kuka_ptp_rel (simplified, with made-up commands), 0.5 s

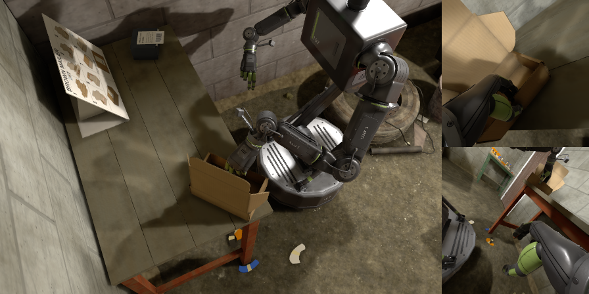R joints -37 30 13 90 105 -62 -109, 202 -297 623, 19 32 -93, 45 81 37, 70, tips 15 4 124, 24 89 125, 6 89 126, -10 40 66, -21 39 59. L joints 35 28 -39 109 12 -96 57, 518 184 849, 3 1 -100, -95 -31 -3, 7, tips 16 -35 124, 24 -65 125, 7 -49 124, -10 -43 56, -22 -42 51. Torso joints 394. Base. Camera 775 676 1995, -19 -45 -87, -91 42 -2

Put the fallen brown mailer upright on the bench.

R: GRIP(69.5)
L: PTP_REL {A1 1.07, A2 -5.57, A3 -0.82, A4 -2.93, A5 -8.36, A6 -9.59, A7 9.83}
L: GRIP(3.8)
L: SET_thumb({thumb_x 0.6, thumb_y -1.1, thumb_z 0.1})
